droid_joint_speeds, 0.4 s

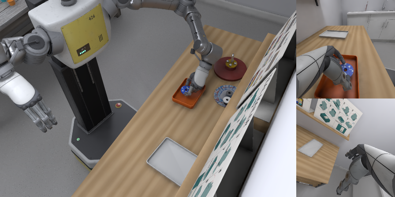R joints 58 116 -28 110 -71 76 -157, 444 -410 496, 0 0 -100, 100 0 0, 104, tips 9 -10 133, 25 112 135, 7 113 135, -11 113 131. L joints 27 63 -37 109 103 -61 -13, 498 251 38, -43 -27 -86, -58 81 3, 27, tips 15 -21 123, 17 -80 124, 7 -49 68, -11 -46 60. Torso joints 729. Base. Camera 1070 -522 1187, -46 41 -78, 73 68 -7

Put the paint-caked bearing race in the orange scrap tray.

[0.00, 0.00, 0.00, 0.00, 0.00, 0.00, 0.00, 0.00, 0.000, 0.000, 0.000, 0.000, 0.000, 0.000, 0.000, 0.000, 0.000, 0.000, 0.000, 0.000, -0.04, -0.07, -0.02, -0.09, -0.02, 0.02, -0.12, 0.88, 0.000, 0.000, 0.000, 0.000, 0.000, 0.000, 0.000, 0.000, 0.000, 0.000, 0.000, 0.000, 0.000, 0.000, 0.000, 0.000]
